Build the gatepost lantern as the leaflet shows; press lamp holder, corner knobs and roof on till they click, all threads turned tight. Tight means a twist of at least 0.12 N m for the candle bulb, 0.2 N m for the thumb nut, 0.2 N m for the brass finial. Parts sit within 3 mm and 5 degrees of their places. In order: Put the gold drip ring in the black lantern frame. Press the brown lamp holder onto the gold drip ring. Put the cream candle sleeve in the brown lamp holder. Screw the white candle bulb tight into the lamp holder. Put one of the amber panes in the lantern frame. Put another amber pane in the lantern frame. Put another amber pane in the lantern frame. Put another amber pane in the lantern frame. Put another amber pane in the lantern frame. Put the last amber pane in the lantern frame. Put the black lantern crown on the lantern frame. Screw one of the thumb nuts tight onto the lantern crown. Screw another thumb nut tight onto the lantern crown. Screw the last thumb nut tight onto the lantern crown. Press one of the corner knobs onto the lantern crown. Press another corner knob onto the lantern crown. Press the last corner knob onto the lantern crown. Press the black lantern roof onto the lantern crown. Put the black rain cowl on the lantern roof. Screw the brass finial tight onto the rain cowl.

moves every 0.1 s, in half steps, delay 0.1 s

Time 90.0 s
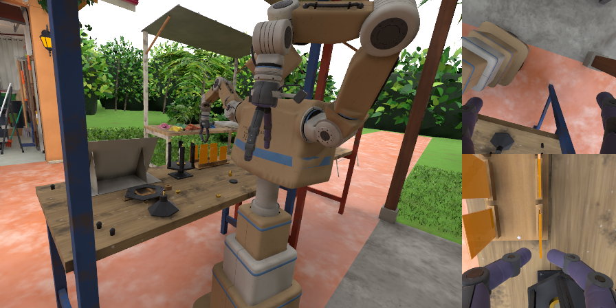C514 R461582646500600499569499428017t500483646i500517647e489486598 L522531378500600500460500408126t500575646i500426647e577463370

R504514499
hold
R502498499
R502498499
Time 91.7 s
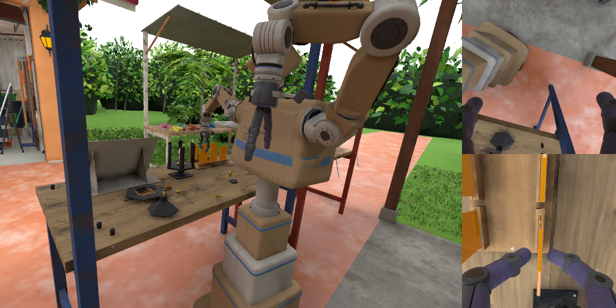C514 R462599646500600500572500430017t500483646i500517647e488496602 L522531378500600500460500408126t500575646i500426647e577463370

Rt500504500i500495500
Rt500504500i500495500
Rt500504500i500495500
Rt500504500i500495500
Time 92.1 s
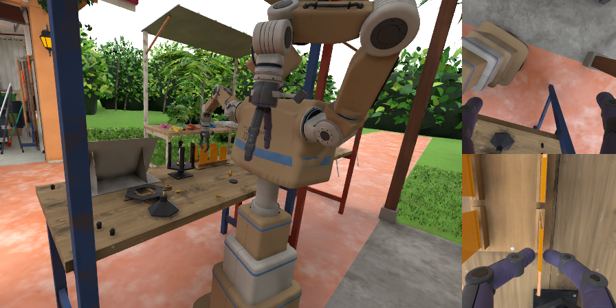C514 R462599646500600500572500430007t500488646i500512647e488496602 L522531378500600500460500408126t500575646i500426647e577463370

Rt500504500i500495500
Rt500504498i500493497
Rt500513493i500479488
Rt500522487i500468478
Rt500524485i500465475
R501494498i500466477
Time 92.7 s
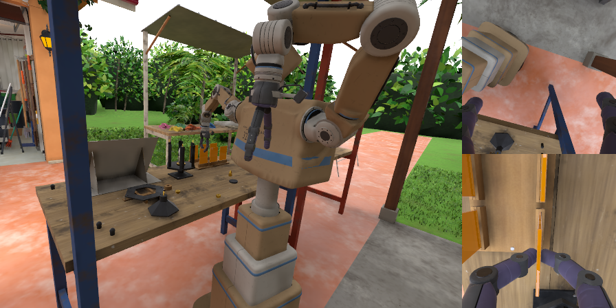C514 R462599646500600500572500430000t500492645i500506646e488496602 L522531378500600500460500408126t500575646i500426647e577463370

R501478498
R504452499t500523486
R504422499500502500500
R504394499500506500500
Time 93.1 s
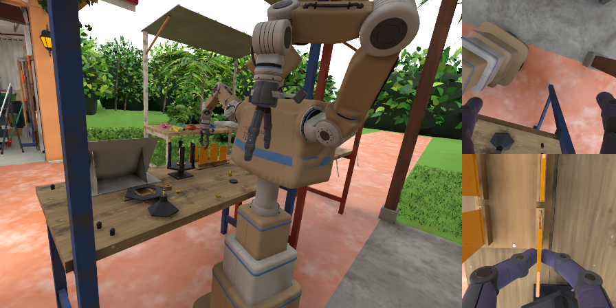C514 R462593646500600500571500430000t500493645i500507646e489493601 L522531378500600500460500408126t500575646i500426647e577463370

R501376498500514500500
R498376492499524498500
R494382485501530498500
R488384476501534498500
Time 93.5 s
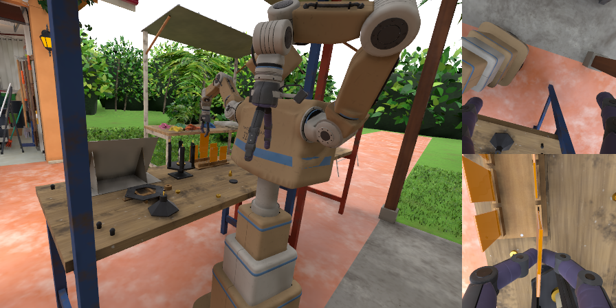C514 R461567645501600502562501421000t500493645i500507646e491479594 L522531378500600500460500408126t500575646i500426647e577463370

R482396463499534496500
R475410453499532496500
R470428442499530496500
R466440432499530496500
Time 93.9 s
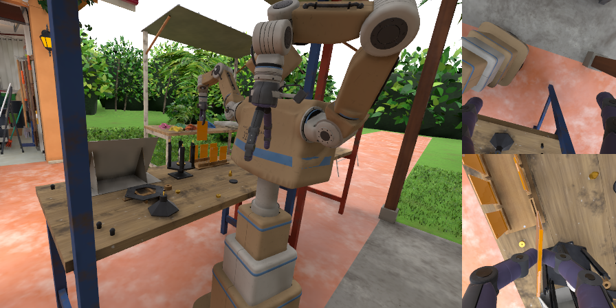C514 R456547636504600502541501409000t500493645i500507646e489468585 L522531378500600500460500408126t500575646i500426647e576463370

R459452422499530496500
R452464409499532496500
R445472401499536496500
R441476393499538496500e472494472
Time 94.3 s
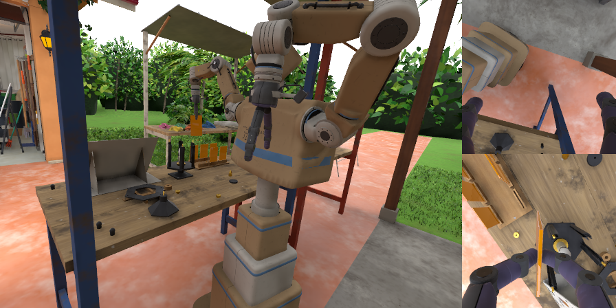C514 R445537616508600502515501401000t500493645i500507646e485461573 L522531378500600500460500408126t500575646i500426647e577463370

R441478391499538496500e467502478
R438480390497540497500e458506472
R441486393497536497500e453510469
R448496402497530497500e455512470
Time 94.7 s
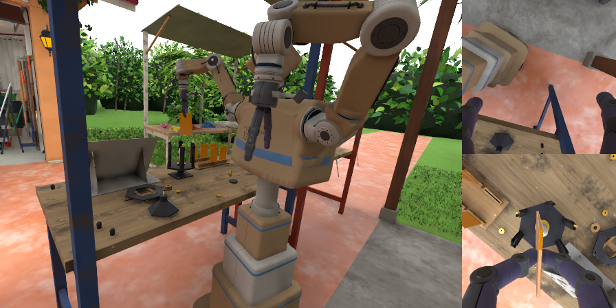C514 R433534595511599500490501400000t500493645i500507646e480461568 L522531378500600500460500408126t500575646i500426647e577462370

R456510418498524499500
R468526440498516499500
R482534463496508501500
R494534483
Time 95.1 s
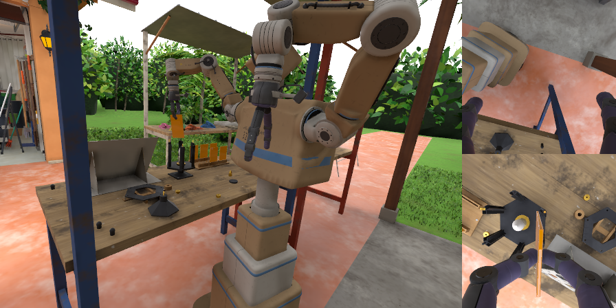C514 R425538579513599498476501403000t500493645i500507646e472463564 L522531378500600500460500408126t500575646i500426647e577462370

R501522496
hold
hold
R503496497
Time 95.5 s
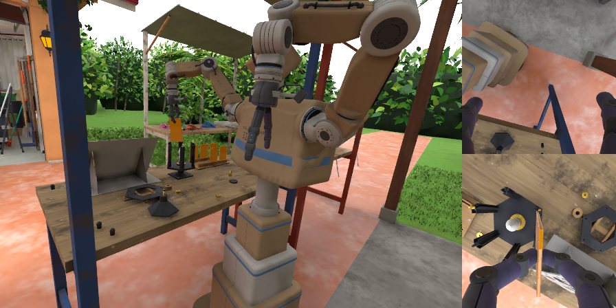C514 R424542578512599497475500403000t500493645i500507646e472466568 L522531378500600500460500408126t500575646i500426647e577463370

hold
R502500499
R498502501496502501500
R498504501494502502500
